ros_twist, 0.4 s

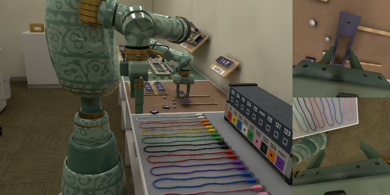R 160 -580 289, 0 0 -100, 0 -100 0, 110. L 519 136 43, 1 1 -100, 100 -5 1, 47. Base. Camera 75 -1277 557, 15 93 -34, 99 -15 3

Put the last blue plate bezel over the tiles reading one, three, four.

right_twist: {linear: {x: 0.000, y: 0.000, z: 0.000}, angular: {x: 0.00, y: 0.00, z: 0.00}}
right_gripper: {position: 0.110}
left_twist: {linear: {x: -0.162, y: 0.147, z: 0.041}, angular: {x: 0.00, y: 0.01, z: 0.02}}
left_gripper: {position: 0.039}
cmd_vel: {linear: {x: 0.000, y: 0.000}, angular: {z: 0.000}}
